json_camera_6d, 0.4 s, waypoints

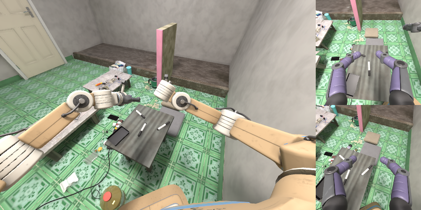R 49 -68 664, 10 -6 99, 99 10 -9, 57, tips 0 -37 146, 0 37 146. L -137 -43 636, 28 -10 95, 93 25 -25, 36, tips 0 26 146, 0 -26 146. Camera 1227, 0 -71 -70
{"right": {"position": [0.049, -0.068, 0.664], "rotation": [0.089, -0.993, -0.072, 0.991, 0.095, -0.093], "gripper": 0.057, "thumb": [0.000, -0.037, 0.146], "index": [0.000, 0.037, 0.146]}, "left": {"position": [-0.137, -0.043, 0.636], "rotation": [0.214, -0.963, -0.164, 0.934, 0.251, -0.253], "gripper": 0.036, "thumb": [0.000, 0.026, 0.146], "index": [0.000, -0.026, 0.146]}}

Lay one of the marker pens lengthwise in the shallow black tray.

{"right": {"position": [0.049, 0.005, 0.736], "rotation": [0.089, -0.994, -0.065, 0.991, 0.094, -0.094], "gripper": 0.057, "thumb": [0.000, -0.038, 0.146], "index": [0.000, 0.037, 0.146]}, "left": {"position": [-0.137, 0.031, 0.708], "rotation": [0.215, -0.963, -0.163, 0.934, 0.251, -0.253], "gripper": 0.036, "thumb": [0.000, 0.026, 0.146], "index": [0.000, -0.026, 0.147]}}
